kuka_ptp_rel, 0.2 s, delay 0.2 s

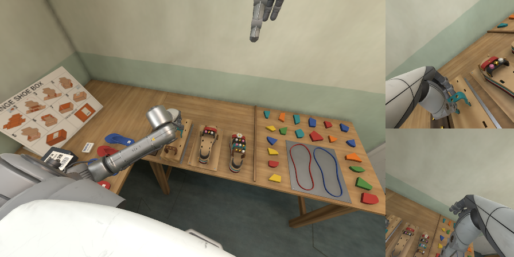R joints 111 35 -60 90 -102 102 -104, 545 70 622, 0 0 -100, 100 0 0, 104, tips 9 -10 133, 25 112 135, 7 113 135, -11 113 131. L joints 6 35 -26 114 5 -73 49, 565 322 110, 5 1 -100, -98 -18 -5, 13, tips 16 -34 134, 26 -63 135, 7 -63 135, -11 -45 62. Torso joints 882. Base. Head 24 52. Camera 124 33 762, 56 25 -79, 41 -91 0

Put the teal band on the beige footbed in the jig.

L: PTP_REL {A1 3.16, A2 -3.93, A3 -3.46, A4 -0.50, A5 -3.26, A6 -3.93, A7 1.64}
L: GRIP(0.5)
L: SET_ring({ring_x 0.0, ring_y -1.5, ring_z -1.0})
